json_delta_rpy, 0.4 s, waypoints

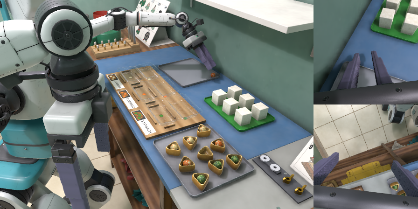R 342 -376 262, 0 0 -100, 0 100 0, 128. L 642 471 85, 58 -36 -73, -52 -86 1, 28. Base. Camera 485 -688 616, -8 83 -55, 100 8 -1

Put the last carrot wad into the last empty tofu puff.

{"right": {"position": {"x": 0.1, "y": 0.1, "z": -0.1}}, "left": {"position": {"x": 10.1, "y": 46.3, "z": -29.1}, "rotation": {"roll": -0.1, "pitch": -1.1, "yaw": 0.5}}}
